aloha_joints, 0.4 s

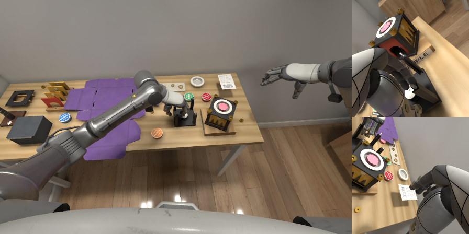R joints 14 48 3 120 67 -80 -29, 584 -375 1045, 25 -6 -97, 56 82 9, 104, tips 9 -10 133, 25 112 135, 7 113 135, -11 113 131. L joints 32 26 -43 107 54 -72 -25, 562 25 885, 7 1 -100, -14 99 0, 36, tips 14 -25 134, 26 -77 135, 7 -77 135, -11 -43 71. Torso joints 824. Base. Head 3 56. Camera 126 3 1510, 56 3 -83, 5 -100 0
[0.554, 0.453, -0.749, 1.859, 0.946, -1.253, -0.440, 0.35, 0.014, -0.025, 0.134, 0.026, -0.077, 0.135, 0.007, -0.077, 0.135, -0.011, -0.043, 0.071, 0.246, 0.835, 0.052, 2.101, 1.166, -1.403, -0.509, 1.00, 0.009, -0.010, 0.133, 0.025, 0.112, 0.135, 0.007, 0.113, 0.135, -0.011, 0.113, 0.131, 0.824, 0.000, 0.000, 0.000, 0.050, 0.977]

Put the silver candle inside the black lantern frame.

[0.534, 0.455, -0.758, 1.895, 0.926, -1.262, -0.418, 0.36, 0.014, -0.024, 0.134, 0.026, -0.077, 0.135, 0.007, -0.078, 0.136, -0.011, -0.043, 0.072, 0.247, 0.835, 0.051, 2.101, 1.165, -1.403, -0.509, 1.00, 0.009, -0.010, 0.133, 0.025, 0.112, 0.135, 0.007, 0.113, 0.135, -0.011, 0.113, 0.131, 0.824, 0.000, 0.000, 0.000, 0.051, 0.976]
